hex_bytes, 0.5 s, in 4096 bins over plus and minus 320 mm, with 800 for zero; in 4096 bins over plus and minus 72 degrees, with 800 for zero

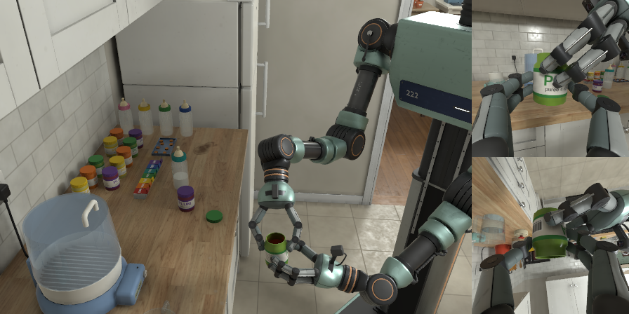R 93 659 711, -3 65 -76, 99 -10 -13, 46, tips 0 -33 145, 12 30 147, -12 29 147. L 100 684 704, -94 -21 27, 26 5 96, 50, tips 0 34 145, 12 -33 147, -12 -33 147. Camera 1753, 0 51 86, 100 0 0

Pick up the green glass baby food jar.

80080080080080080097180074D82D800893820800891820800800800800800800BE280078C7D880085B7E68008597E6
